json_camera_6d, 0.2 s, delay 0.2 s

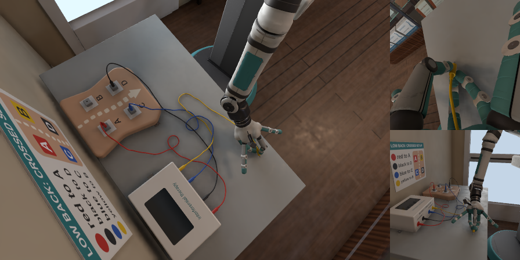R 246 80 826, 46 72 52, -54 -23 81, 8, tips 0 -19 147, 113 -37 129, 4 5 146, -8 7 148, -110 -36 132. Base. Camera 804, 11 -28 -95
{"arm": {"position": [0.246, 0.080, 0.826], "rotation": [-0.702, 0.655, -0.279, -0.540, -0.234, 0.808], "gripper": 0.008, "thumb": [0.000, -0.019, 0.147], "index": [0.113, -0.037, 0.129], "middle": [0.004, 0.005, 0.146], "ring": [-0.008, 0.007, 0.148], "little": [-0.110, -0.036, 0.132]}, "base": [0.000, 0.000, 0.000]}

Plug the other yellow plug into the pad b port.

{"arm": {"position": [0.246, 0.078, 0.824], "rotation": [-0.702, 0.655, -0.280, -0.541, -0.234, 0.808], "gripper": 0.000, "thumb": [0.000, -0.013, 0.144], "index": [0.110, -0.036, 0.132], "middle": [0.001, 0.001, 0.144], "ring": [-0.002, 0.002, 0.144], "little": [-0.110, -0.036, 0.131]}, "base": [0.000, 0.000, 0.000]}
